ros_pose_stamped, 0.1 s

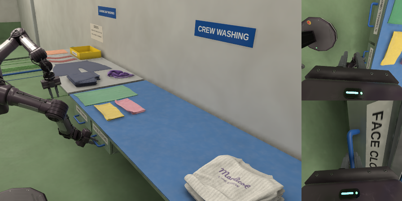R 589 -149 694, 81 0 -59, 59 -2 81, 14. L 416 53 991, 14 -1 -99, 99 -7 14, 25. Base. Camera 39 -1562 1629, 53 75 -39, 82 -57 2
right_pose: {position: {x: 0.5888, y: -0.1485, z: 0.6937}, orientation: {x: 0.636, y: 0.626, z: 0.320, w: 0.318}}
right_gripper: {position: 0.0137}
left_pose: {position: {x: 0.4159, y: 0.0526, z: 0.9912}, orientation: {x: 0.731, y: 0.679, z: 0.046, w: 0.052}}
left_gripper: {position: 0.0252}
base: {forward: 0.0000, left: 0.0000, turn_left: 0.000}

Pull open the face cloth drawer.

right_pose: {position: {x: 0.5850, y: -0.1481, z: 0.6964}, orientation: {x: 0.638, y: 0.623, z: 0.323, w: 0.319}}
right_gripper: {position: 0.0003}
left_pose: {position: {x: 0.4162, y: 0.0526, z: 0.9910}, orientation: {x: 0.731, y: 0.679, z: 0.046, w: 0.052}}
